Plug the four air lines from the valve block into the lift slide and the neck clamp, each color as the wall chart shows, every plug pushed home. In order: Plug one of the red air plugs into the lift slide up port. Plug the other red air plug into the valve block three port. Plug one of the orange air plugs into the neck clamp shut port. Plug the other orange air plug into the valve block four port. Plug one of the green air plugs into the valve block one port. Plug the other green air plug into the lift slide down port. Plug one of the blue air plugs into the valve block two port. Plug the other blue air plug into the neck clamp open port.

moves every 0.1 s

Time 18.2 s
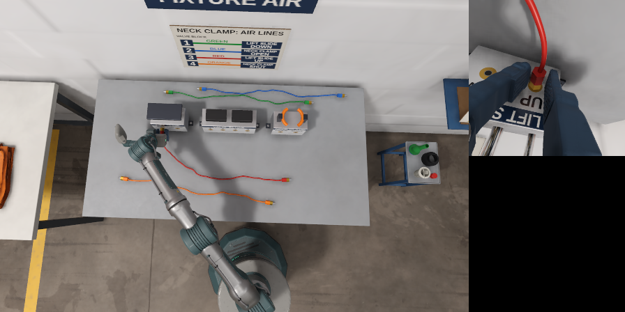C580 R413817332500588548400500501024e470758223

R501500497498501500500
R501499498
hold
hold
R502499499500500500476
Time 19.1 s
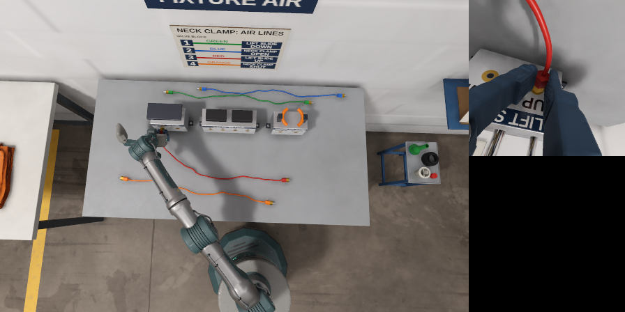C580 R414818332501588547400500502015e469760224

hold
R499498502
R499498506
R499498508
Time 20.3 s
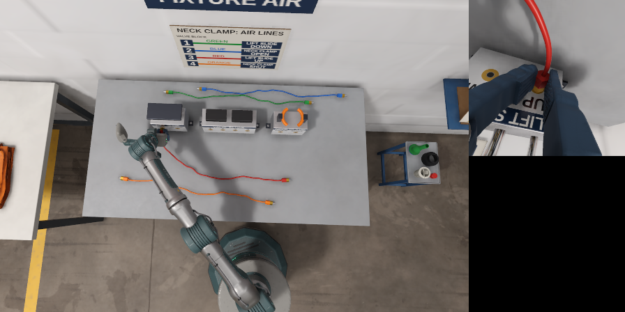C580 R415817332501588547400500502015e469760224

hold
R501498498500500500500
hold
hold
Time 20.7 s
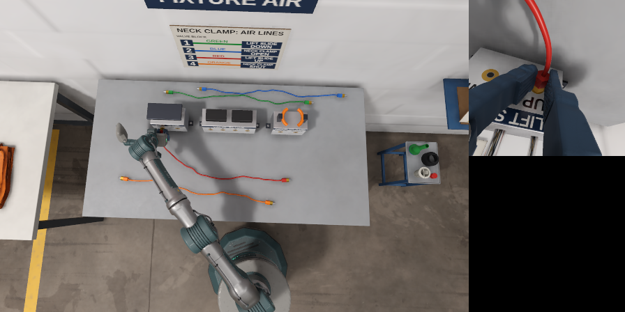C580 R415817332501588547400500502015e470759224

hold
R501498499
hold
hold
hold
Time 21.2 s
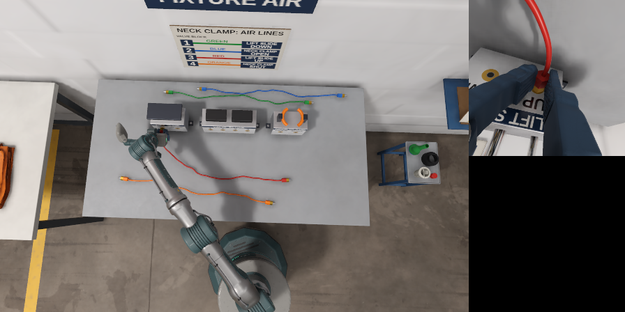C580 R415817332501588547400500502015e470760224

R501498498500500500510
R501498498500500500509
hold
R502499499
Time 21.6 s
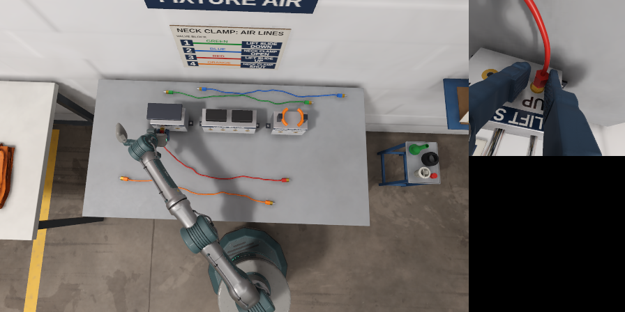C580 R414817332501588547400500502024e469760224

hold
R501496496
R498490491
R504481485500502501500
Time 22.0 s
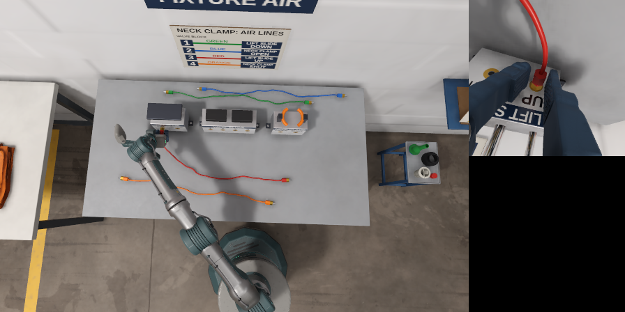C580 R414815330501588547400500502024e469758223

R517475480500505501500
R534476478500510500500
R545484479500514500500
R552493480500516500500
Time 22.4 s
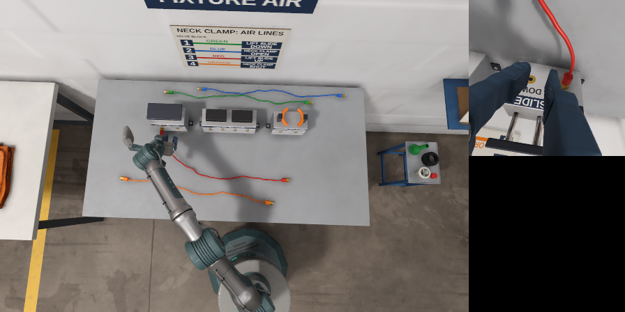C580 R429807321508588547402499519024e477742214

R554496481499516500500
R555497482499516499500
R554498483500516499500
R554498482500516500500
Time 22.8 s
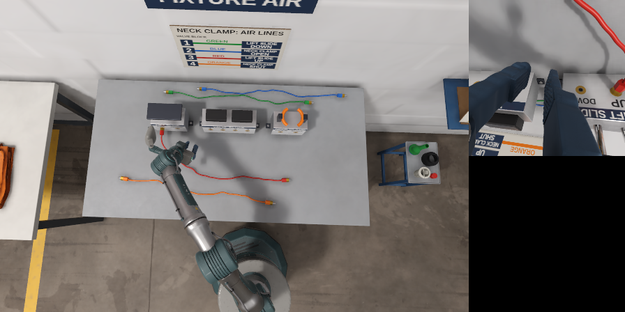C580 R452807314519588544409499541024e487730207

R554498481499517500500
R555498482499517499500
R554499482500516499500
R554498482500516499500
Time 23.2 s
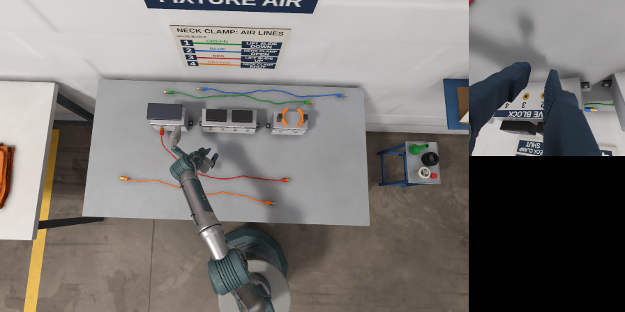C580 R475807307528588538421499562024e496722201

R554498482499517499500
R554499482499517499500
R553499482500516499500
R553499481500516499500
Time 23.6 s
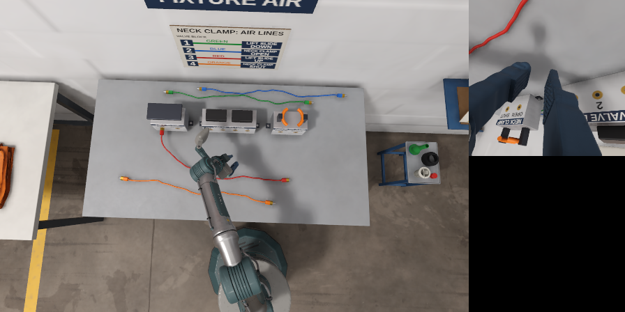C580 R498807299537588530439499579024e504718196

R553499481500516499500
R553500482499516499500
R553500482499516499500
R552501481500516499500
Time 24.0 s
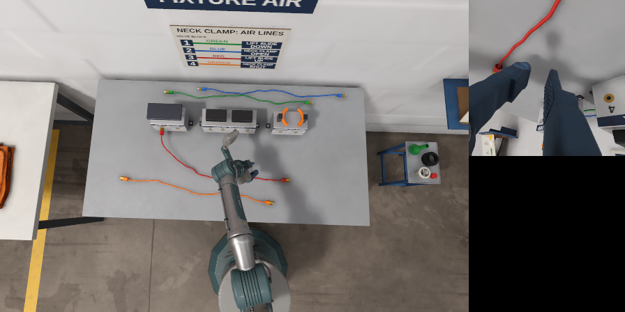C580 R522807292543588520459500591024e512715193

R552501481500516499500
R551503482500516499500
R550506483500516499500
R543509486500514499500
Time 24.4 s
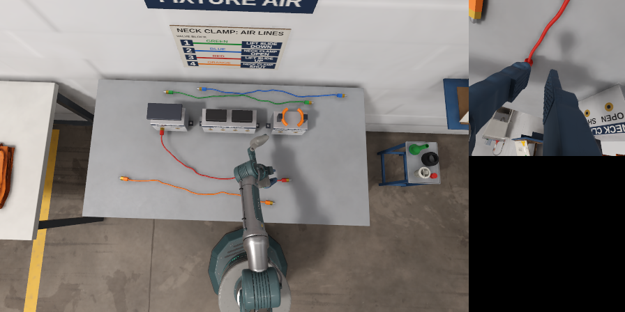C580 R544810285547588509482499598024e518714192

R534513489499512500500
R522513494499508499500
R511510497500505499500
R504506498
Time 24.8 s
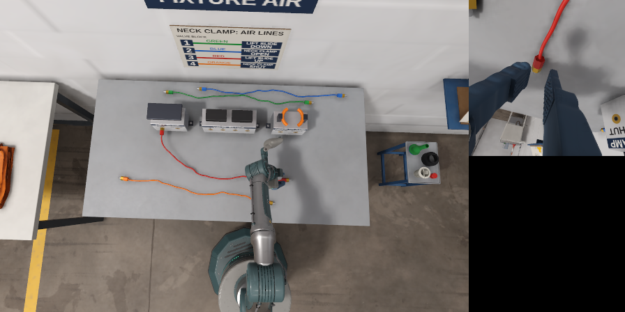C580 R552815283547588503493500600024e522715195

hold
hold
hold
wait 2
R498498499500501500500
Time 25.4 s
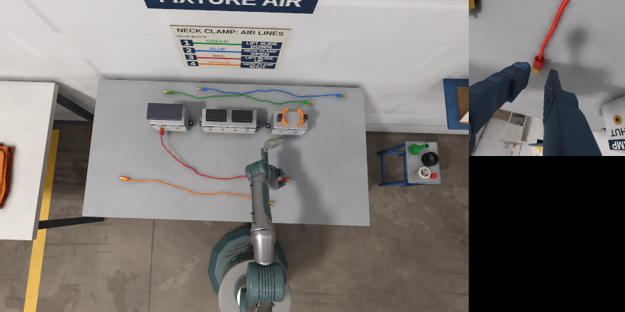C580 R552816283548588503493500600024e522716195

R497498500
hold
hold
R500499498
